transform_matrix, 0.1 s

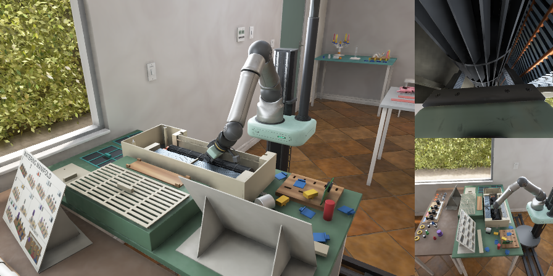R 567 -53 56, 0 -59 -81, 100 -1 0, 85. Base. Camera 1524 642 688, -74 -54 -40, -58 82 -2
matrix: 0.003 1.000 -0.005 0.567 0.809 -0.006 -0.587 -0.053 -0.587 -0.002 -0.809 0.056; gripper: 0.085
base: 0.000 0.000 0.000

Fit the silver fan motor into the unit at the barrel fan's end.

matrix: 0.004 1.000 -0.005 0.566 0.809 -0.006 -0.588 -0.053 -0.588 -0.002 -0.809 0.059; gripper: 0.093
